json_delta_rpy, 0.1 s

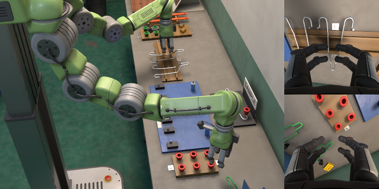R 581 -359 120, 0 0 -100, 58 82 0, 36, tips 18 -26 147, 18 26 147, -18 26 147, -18 -26 147. L 514 403 69, 0 -9 -100, 1 100 -9, 16, tips 18 16 131, 18 -16 131, -18 -17 131, -18 16 131. Base. Camera 261 -1222 1179, 5 76 -65, 99 -11 -4

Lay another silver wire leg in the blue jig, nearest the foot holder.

{"right": {"position": {"x": 0.0, "y": 0.3, "z": 0.1}, "grip": 0.29}, "left": {"position": {"x": 0.1, "y": 9.6, "z": -4.0}}}
